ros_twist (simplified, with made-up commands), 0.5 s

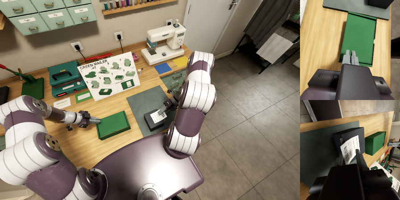R 304 -265 116, 0 65 -76, 0 76 65, 36. L 440 159 113, -3 -59 -81, -100 4 1, 6. Base. Camera 6 -30 869, 48 -23 -84, -43 -90 0

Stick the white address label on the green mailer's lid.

right_twist: {linear: {x: 0.000, y: -0.007, z: 0.011}, angular: {x: -0.01, y: 0.00, z: 0.00}}
right_gripper: {position: 0.008}
left_twist: {linear: {x: 0.000, y: 0.000, z: 0.000}, angular: {x: 0.00, y: 0.00, z: 0.00}}
left_gripper: {position: 0.008}
cmd_vel: {linear: {x: 0.000, y: 0.000}, angular: {z: 0.000}}
